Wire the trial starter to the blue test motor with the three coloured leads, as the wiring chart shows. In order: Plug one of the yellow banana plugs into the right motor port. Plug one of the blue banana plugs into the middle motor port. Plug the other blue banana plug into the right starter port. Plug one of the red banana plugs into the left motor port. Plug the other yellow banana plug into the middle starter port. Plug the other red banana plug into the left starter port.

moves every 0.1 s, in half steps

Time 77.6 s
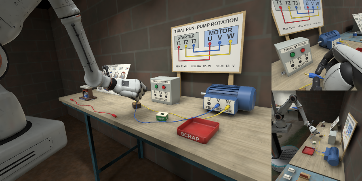C513 R501560467529572563595484475000t524552654i526581656m509564589r486561580l469559572e433431386

R546504501483536502500
R549506503481534505500
R552508506481534508500
R557510509484534508500
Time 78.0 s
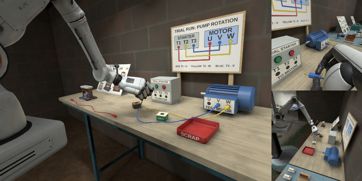C513 R512562467539580545587484453000t524552654i526581656m509564589r486561580l469559572e434435390

R560516512485534506500
R566524520488536506500
R573528527491536505500
R566530532496528502500
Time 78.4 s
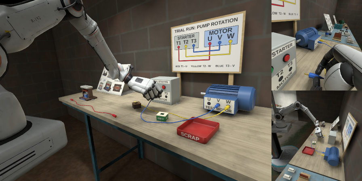C513 R527568471544586527573483434000t524552654i526581656m509564589r486561580l469559572e441450399

R555528531498518499500
R538520526501508498500
R528512520501502498500
R513504510
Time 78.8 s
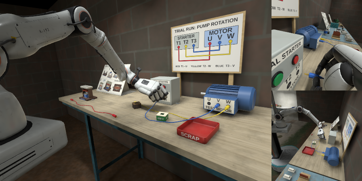C513 R535573477546586523569483429000t524552654i526581656m509564589r486561580l469559572e446464405

R503500502
Rt501511495i502490495
Rt501507497i501494497
R500498500501500498500t501506497i501495498
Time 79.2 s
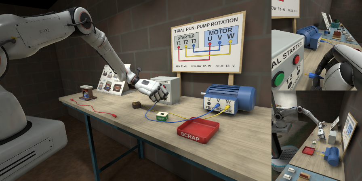C513 R535573477546585524569483430000t524552654i526581656m509564589r486561580l469559572e446465405

R502498507502504497500
R506498515505508497500
R508498516505508497500
R507498511502506497500t501507497i501493497
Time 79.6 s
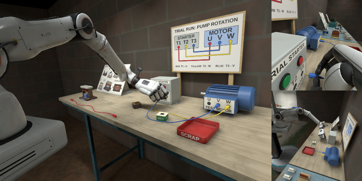C513 R537572480549584524565483426000t524552654i526581656m509564589r486561580l469559572e446469406

R502498504t501509496i501492496
R500498500t501508497i501493497
Rt501506498i501494498
hold
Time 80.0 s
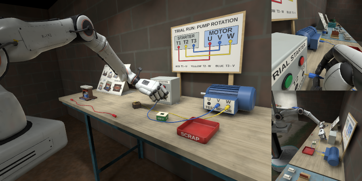C513 R537572480550583524564483425000t524552654i526581657m509564589r486561580l469559572e446471407

Ri501494497
R503498500t501506497
R504500501500502500500
R503500502
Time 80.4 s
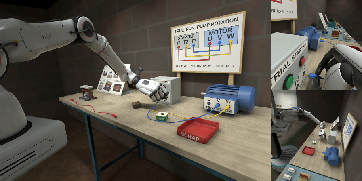C513 R538573481550583523564483425000t524552654i526581657m509564589r486561580l469559572e446472407

R503498502
R503496502
R506498502
hold
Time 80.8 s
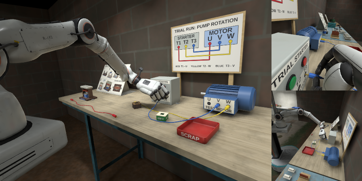C513 R539573482550583523564482425000t524552654i526581657m509564589r486561580l469559572e447474407

hold
hold
R502498501t501507497i501493497
R500498503t501509496i502492496
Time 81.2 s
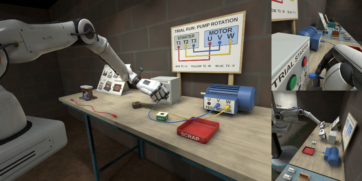C513 R539573482550583523564483425000t524552654i526581657m509564589r486561580l469559572e447474407

R502498504t501510495i502491495
Rt502512494i502489494
R503498502t502514493i502487493
R505496504t503516492i503485492
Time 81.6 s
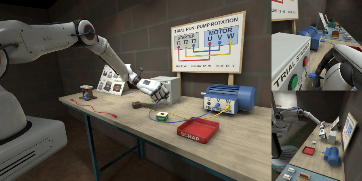C513 R539573482550583523564482425000t524553654i526581656m509564589r486561580l469559572e447475408

R507496508t503517491i503484491
R508496509t503519490i503482490
R508496509
R510496510
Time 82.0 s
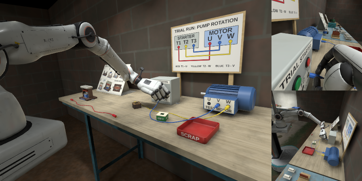C513 R540573483550584523563482425000t523553654i526581656m509564589r486561580l469559572e447477408

R512496514
R513496516
hold
hold
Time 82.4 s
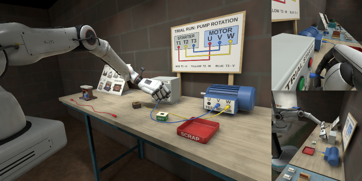C513 R541573485550583523563482425000t522553653i526581656m509564589r486561580l469559572e448480408

R502496504
R497496500
R497496498
R495496496
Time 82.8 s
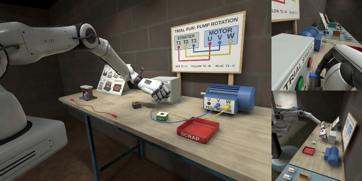C513 R541573484550583523563483425000t523553654i526581656m509564589r486561580l469559572e447478408

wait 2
Rt503514493i503486492
Rt501505498i501495498
Rt500499500i499500500
Rt500499500i499501500
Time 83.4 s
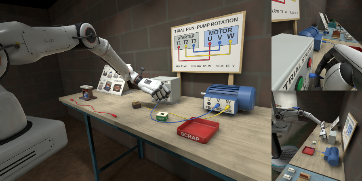C513 R541572484550583523564483425000t523552654i526582657m509564589r486561580l469559572e447478408

R498498499t500498500i500502500
Rt500498499i500502499
Rt500494500i500505500m500499503r500499502l500499502
Rt501495500i499505499m500499508r500500505
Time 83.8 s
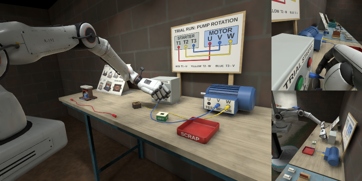C513 R541572484550583523564483425004t523549654i526585656m509564589r486561580l469559573e447478408

Rt501496501i499504500m500499508r500498505l501497507
Ri500501500m500500509r500497509l501498505
Rm500500508
Rm500498506r500499507l501500502
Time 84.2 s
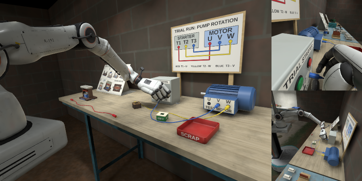C513 R541572484550583523564483425009t524545655i525589656m509562602r486557590l469556579e447478408

R500496497m499500503r500500503l501500502
R495486496m499500502r500500502l500500502
R491474493499500502500r500500501l500500502
R480458487496498502500l500500503
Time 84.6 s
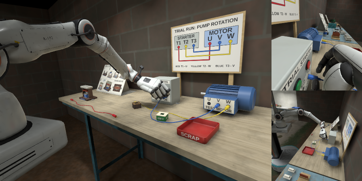C513 R539569484550584523564482425009t524545655i525589656m508562605r486557593l469556582e447474408

R469446481489492501500
R459440475480486499500l501500502
R454446471473482496500
R452458474469482491500
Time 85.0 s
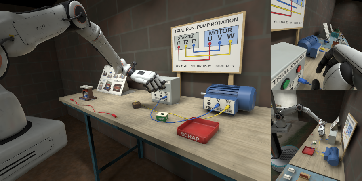C513 R530557478549586515572470437009t524545655i525589656m508562605r486557594l470556584e442459404

R453468475469482488500
R455478477468484485500
R458482479467488484500
R460488483466490485500
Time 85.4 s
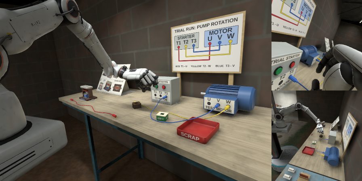C513 R522553474556583503574452453009t524545655i525589656m508562605r486557594l470556584e435454404

R461490484464492487500
R461494484463494489500
R463496486462494490500
R464496484462494493500
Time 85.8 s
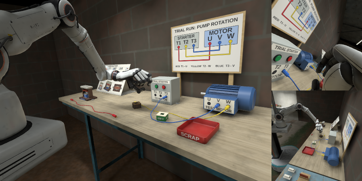C513 R513550469563575483572434476009t524545655i525589656m508562605r486557594l470556584e430456406

R463498486463496496500
R464498487463498501500
R463500486463498504500
R461500484464496507500
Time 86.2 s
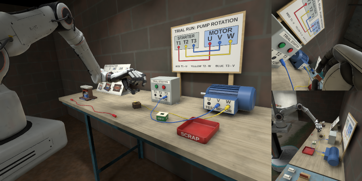C513 R504550465563569464573432497009t524545655i525589656m508562605r486557594l470556584e426458408

R458502485464496510500
R457502484464496513500
R455506482466496517500
R450508483470492522500
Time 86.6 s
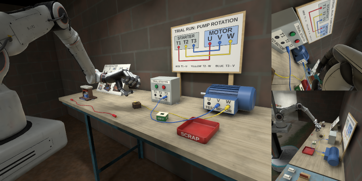C513 R494551462558564449580442518009t524545655i525589656m508562605r486557594l470556584e422457408

R447510483473492524500
R444512481476490527500
R441518478479488529500
R437520480482484529500
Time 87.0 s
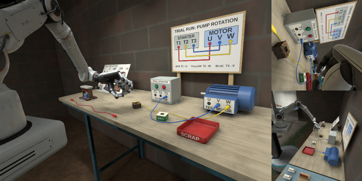C513 R480555458549565443587464534009t524545655i525589656m508562605r486557594l470556584e417450405

R434526480482482529500
R435536482482480526500
R438544481481480523500
R450546486481480518500
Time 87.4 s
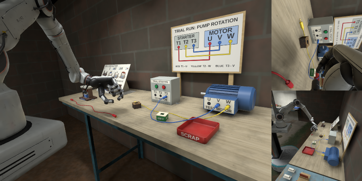C513 R467562455547566441585484550009t524545655i525589656m508562605r486557594l470556584e411446402

R465546490482484513500
R478542493485488509500
R491532495491492505500
R497518498
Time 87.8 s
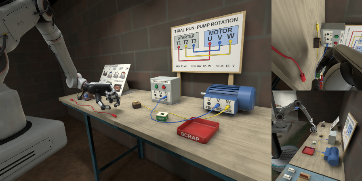C513 R462571453549561438580496559009t524545655i525589656m508562605r486557594l470556584e409449405

hold
R501496498502500501500
hold
R502500497
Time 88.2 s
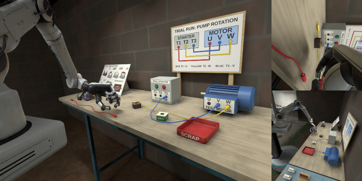C513 R462572454549561438580497560009t524545655i525589656m508562605r486557594l470556584e409449405

R503508492
R507518488
R510534485500500503500
R510544485
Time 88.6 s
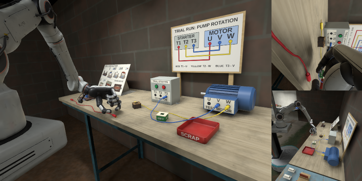C513 R463576452548562438580498560009t524545655i525589656m508562605r486557594l470556584e409451406

R506538489
R502526494
R501516498
R501512498
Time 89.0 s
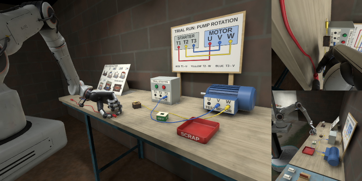C513 R464583451548562438580498560009t523545654i525589656m508562605r486557594l470556584e410455408

hold
Rt502500500
Rt503500501
Ri499500501
Rt503503501i500498501
Rt502505500i500496500
Ri500495500
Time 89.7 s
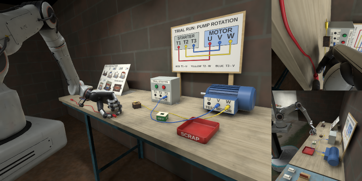C513 R464583451548562438580498560008t522546655i525588657m508562605r486557594l470556584e410455408

Ri501495500
Rt502503500i501495500
Ri501494499
Rt501503500
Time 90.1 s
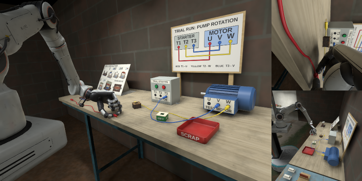C513 R464583451548562438580497560003t523550654i525586657m508561605r486557594l470556584e410455408

Rt501503500i501494499
Rt501503500
Rt501503500i501494499
Rt501500499i500497498
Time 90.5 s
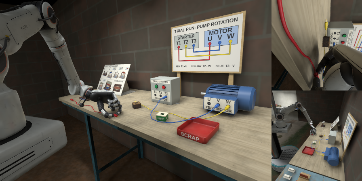C513 R464583451548562438580497560000t523552655i525585657m508561605r486557594l470556584e410455408

Rt502505497i502492496m500500497r500500497l500500498
Rt502510495i502488494m501500495r500500496l500500496
Rt502511495i502486494r500500496l501501496
Ri502487494m500500495r500500496l501501496
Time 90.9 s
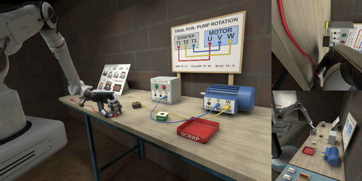C513 R464583451548562438580497560000t524553653i525583656m509562600r486557590l470556581e410455408

Rm500500496r500500496l501501497
Rm500500496r500501496l500501497
Rm500500496r500501496l500501497
Rm500500496r500501496l500501497
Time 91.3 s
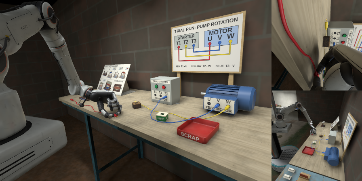C513 R464583451548562438580497560000t524553653i525583656m509562595r486558585l470558576e410455408

Rm500500496r499501496l500501497
Rm500501497r499501497l500501497
hold
Rm500502498r500502498
hold
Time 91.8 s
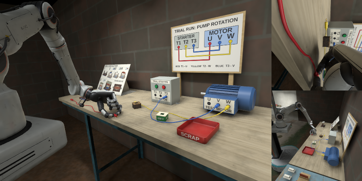C513 R464583451548562438580497560000t524553653i525583656m509564590r486560580l469559573e410455408

R499498494
R501488493
R510468490497494500500
R520450491497486500500t501507497i502491496r499501499
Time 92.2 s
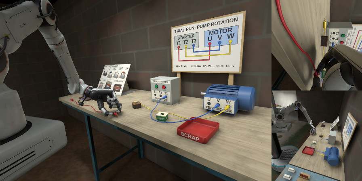C513 R465579450550562439578498562000t524553653i526583656m509564589r486560580l469559572e410452407

R536444487494478501500t501505498i502492497
R548446482490470500500t501507497i502491496
R557452479490466500500t501508496i501490495
R561460477492466501500t501510495i501489494
